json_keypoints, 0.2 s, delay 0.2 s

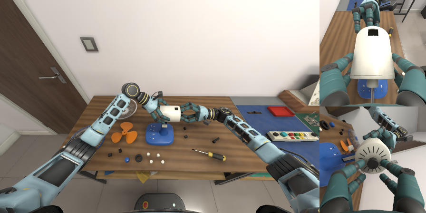R 515 -127 223, 11 99 -2, 27 -1 96, 32, tips 19 -24 131, 19 24 131, -19 24 131, -19 -24 131. L 500 -30 233, -1 -71 -70, -100 2 -1, 77, tips 19 46 130, 19 -47 131, -19 -48 131, -19 48 131. Base. Head 0 47. Camera 133 -1 681, 68 0 -73, 0 -100 0
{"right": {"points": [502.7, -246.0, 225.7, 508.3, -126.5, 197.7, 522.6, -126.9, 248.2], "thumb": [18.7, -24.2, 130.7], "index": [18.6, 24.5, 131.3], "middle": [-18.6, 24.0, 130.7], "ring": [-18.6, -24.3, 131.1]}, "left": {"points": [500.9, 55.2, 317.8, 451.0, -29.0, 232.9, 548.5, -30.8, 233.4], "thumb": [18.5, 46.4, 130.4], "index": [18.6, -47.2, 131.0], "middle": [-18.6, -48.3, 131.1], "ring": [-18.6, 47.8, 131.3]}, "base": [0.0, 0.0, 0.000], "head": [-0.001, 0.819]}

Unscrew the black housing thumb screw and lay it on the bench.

{"right": {"points": [497.5, -246.1, 220.1, 477.8, -125.9, 203.8, 528.4, -127.2, 217.4], "thumb": [18.7, -24.1, 130.7], "index": [18.6, 24.4, 131.3], "middle": [-18.6, 24.1, 130.7], "ring": [-18.6, -23.5, 131.0]}, "left": {"points": [501.8, 54.8, 315.8, 458.8, -28.5, 230.4, 541.0, -30.7, 230.6], "thumb": [17.8, 13.5, 126.3], "index": [21.6, 0.7, 120.0], "middle": [-15.6, -0.3, 121.1], "ring": [-15.6, 1.8, 122.3]}, "base": [0.0, -0.1, 0.000]}
